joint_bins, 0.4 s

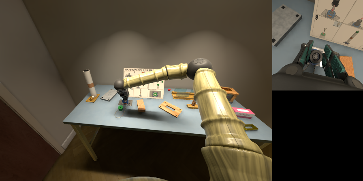R joints 109 27 64 104 67 72 100, 837 -46 88, 55 -16 -82, -29 -96 -1, 37. Torso joints 611. Head -11 34. Camera 137 -17 608, 81 -16 -56, -19 -98 0

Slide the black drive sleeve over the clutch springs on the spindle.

127 127 127 128 126 127 130 61 128 128 128
